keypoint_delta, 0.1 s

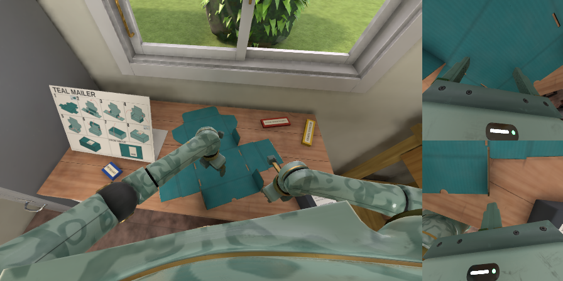R 220 613 176, -4 99 13, 85 -3 53, 0. L 8 632 288, 9 100 3, 74 -5 -67, 96. Base. Head -10 56. Camera 672, 0 83 55, 100 0 0

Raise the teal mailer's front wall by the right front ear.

R499500501496501498504501503 L501505500495501495505500506 B500500500
